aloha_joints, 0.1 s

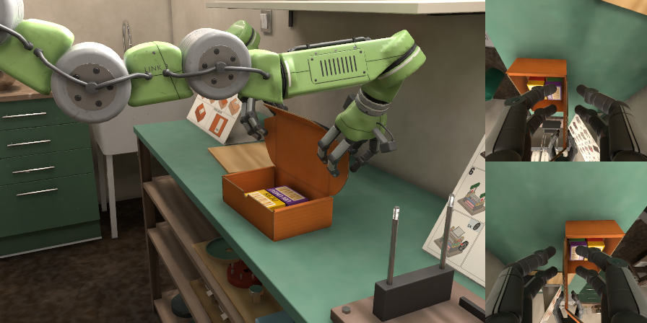R joints 7 53 31 12 73 -123 -145, 686 -148 154, -2 50 -87, -100 -7 -1, 29, tips 18 -23 146, 18 22 146, -18 23 147, -18 -22 146. L joints 6 41 21 51 86 -139 -116, 666 135 153, 6 -50 -86, 100 9 2, 30, tips 19 23 147, 18 -23 147, -18 -23 146, -18 22 146. Torso joints 741. Base. Camera 144 -901 470, 38 87 -32, 92 -40 -1
[0.111, 0.707, 0.365, 0.886, 1.493, -2.431, -2.031, 0.24, 0.019, 0.023, 0.147, 0.018, -0.023, 0.147, -0.018, -0.023, 0.146, -0.018, 0.022, 0.146, 0.124, 0.922, 0.537, 0.205, 1.267, -2.149, -2.525, 0.23, 0.018, -0.023, 0.146, 0.018, 0.022, 0.146, -0.018, 0.023, 0.147, -0.018, -0.022, 0.146, 0.741, 0.000, 0.000, 0.000]

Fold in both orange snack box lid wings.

[0.111, 0.707, 0.365, 0.886, 1.493, -2.431, -2.031, 0.09, 0.019, 0.012, 0.147, 0.018, -0.011, 0.147, -0.018, -0.012, 0.146, -0.018, 0.011, 0.146, 0.124, 0.923, 0.536, 0.205, 1.266, -2.149, -2.526, 0.09, 0.018, -0.012, 0.146, 0.018, 0.011, 0.146, -0.018, 0.012, 0.147, -0.018, -0.012, 0.146, 0.741, 0.000, 0.000, 0.000]
